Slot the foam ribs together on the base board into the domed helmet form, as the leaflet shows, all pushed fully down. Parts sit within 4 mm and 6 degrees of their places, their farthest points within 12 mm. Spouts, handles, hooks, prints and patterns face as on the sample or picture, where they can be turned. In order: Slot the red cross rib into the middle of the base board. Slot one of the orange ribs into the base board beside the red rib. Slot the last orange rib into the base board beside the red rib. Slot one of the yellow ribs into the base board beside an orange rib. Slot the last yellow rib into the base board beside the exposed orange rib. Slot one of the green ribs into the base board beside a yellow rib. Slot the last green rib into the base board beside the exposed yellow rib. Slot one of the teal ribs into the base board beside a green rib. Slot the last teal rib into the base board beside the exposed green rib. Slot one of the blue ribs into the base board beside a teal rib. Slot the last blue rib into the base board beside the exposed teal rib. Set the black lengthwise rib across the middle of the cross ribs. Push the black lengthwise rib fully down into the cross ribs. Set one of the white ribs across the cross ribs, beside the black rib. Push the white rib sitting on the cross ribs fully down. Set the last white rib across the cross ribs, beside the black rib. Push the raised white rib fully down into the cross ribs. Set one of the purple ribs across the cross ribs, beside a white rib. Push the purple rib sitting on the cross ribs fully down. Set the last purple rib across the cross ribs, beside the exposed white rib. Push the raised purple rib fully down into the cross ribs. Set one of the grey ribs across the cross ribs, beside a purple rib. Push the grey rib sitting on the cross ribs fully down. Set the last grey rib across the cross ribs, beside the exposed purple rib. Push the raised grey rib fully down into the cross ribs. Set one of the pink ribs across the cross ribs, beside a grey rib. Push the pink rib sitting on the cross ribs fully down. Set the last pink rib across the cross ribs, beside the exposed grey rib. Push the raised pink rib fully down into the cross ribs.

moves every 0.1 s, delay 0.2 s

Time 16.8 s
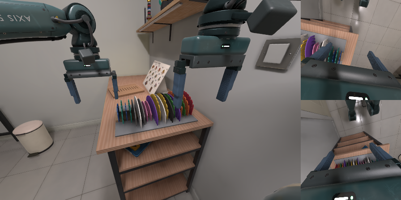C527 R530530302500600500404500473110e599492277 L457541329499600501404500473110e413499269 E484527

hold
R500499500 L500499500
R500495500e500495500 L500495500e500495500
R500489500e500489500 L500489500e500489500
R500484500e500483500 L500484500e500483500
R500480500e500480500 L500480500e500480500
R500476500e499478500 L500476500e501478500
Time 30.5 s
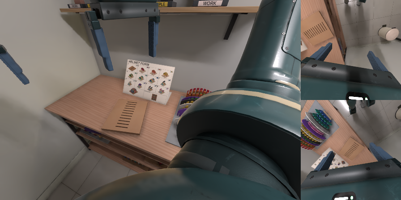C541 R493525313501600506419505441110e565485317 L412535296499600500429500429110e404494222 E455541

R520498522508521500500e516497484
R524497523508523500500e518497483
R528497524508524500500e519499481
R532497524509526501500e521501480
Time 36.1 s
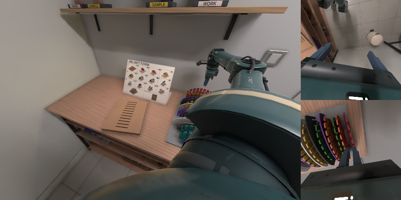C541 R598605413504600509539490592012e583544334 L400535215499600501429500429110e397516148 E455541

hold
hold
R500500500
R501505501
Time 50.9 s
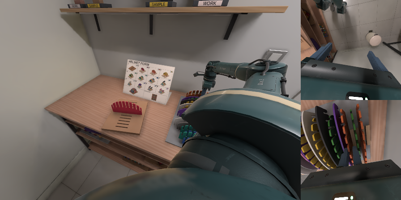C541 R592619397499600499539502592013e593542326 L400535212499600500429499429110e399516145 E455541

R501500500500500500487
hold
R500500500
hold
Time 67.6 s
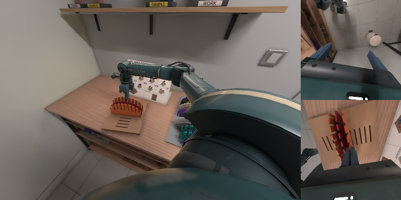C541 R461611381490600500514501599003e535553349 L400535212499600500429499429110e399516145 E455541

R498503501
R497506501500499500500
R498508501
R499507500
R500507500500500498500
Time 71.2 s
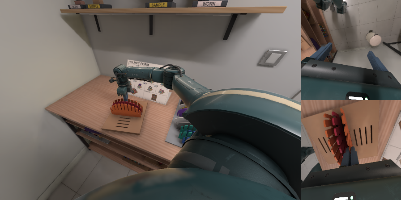C541 R458617382499600500513500599003e525555348 L400535212499600500429500429110e399516146 E455541

hold
hold
hold
hold
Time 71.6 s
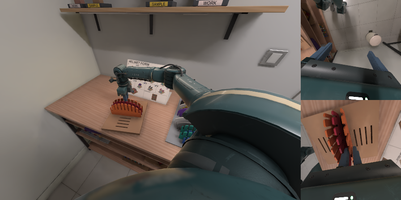C541 R458617381499600500513500599013e526555348 L400535212499600500429500429110e399515146 E455541

R500500500500500500487
hold
hold
hold
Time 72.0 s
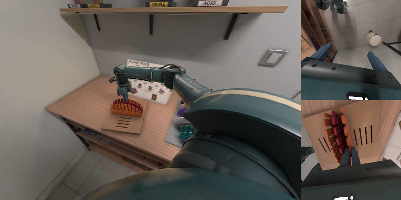C541 R458617381499600500513500599004e526555347 L400535212499600500429499429110e399515145 E455541

hold
R500503500
R500507500
R500510500
R501513500
hold
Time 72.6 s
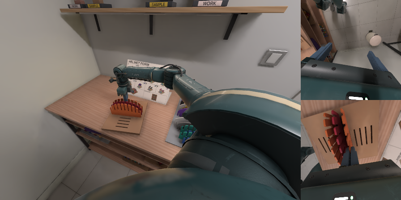C541 R458617382499600500513500599003e526555348 L400535212499600500429500429110e399516146 E455541

hold
R500507500
R500501500500500500510
R500500500
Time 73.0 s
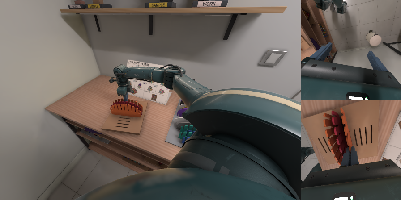C541 R458617382499600500513500599003e526555348 L400535212499600500429500429110e399516146 E455541

hold
hold
hold
R500500500
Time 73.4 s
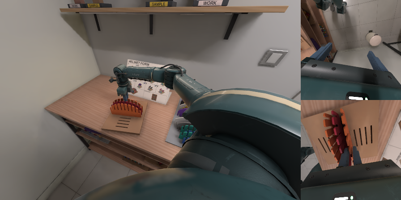C541 R458617381499600500513500599013e526555347 L400535212499600500429499429110e399515145 E455541

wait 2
R500495500
R500490500
R500485500
R500483500499500499500
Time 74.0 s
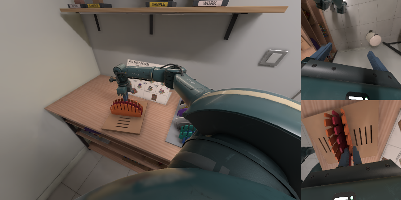C541 R458615381499600500513500599013e527554348 L400535212499600500429499429110e399515145 E455541

R499483500
R499485500
R500490500
R501495500
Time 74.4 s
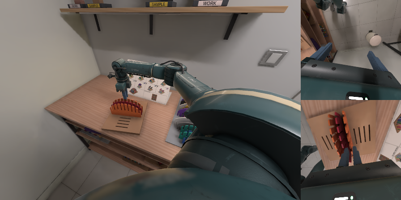C541 R458608381499600499513501599013e526551348 L400535212499600500429499429110e399515145 E455541

R500498500
hold
hold
hold
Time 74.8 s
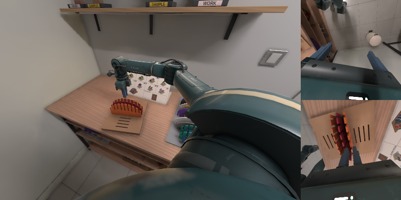C541 R458606381500600499513501599013e526550348 L400535212499600500429500429110e399515145 E455541

R502505500500500503500
R504509499500500505500
R505512499500500504500
R502512499
R500513500501500501500
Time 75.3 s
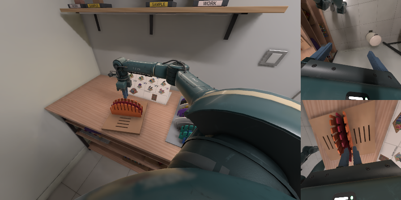C541 R459609381495600499513501599013e531552348 L400535212499600500429499429110e399516145 E455541

R499513500
R499511500
R499507500
R500504500
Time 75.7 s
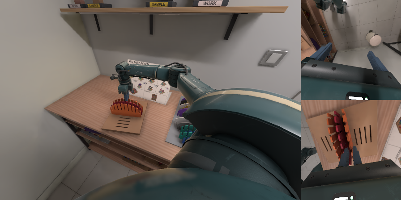C541 R459614381494600500514501599013e531554348 L400535212499600500429500429110e399516145 E455541

hold
hold
R500500500500500500487
hold
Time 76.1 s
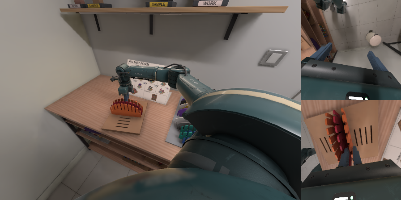C541 R459616381494600500513501599013e531555348 L400535212499600500429500429110e399516145 E455541

hold
hold
hold
hold
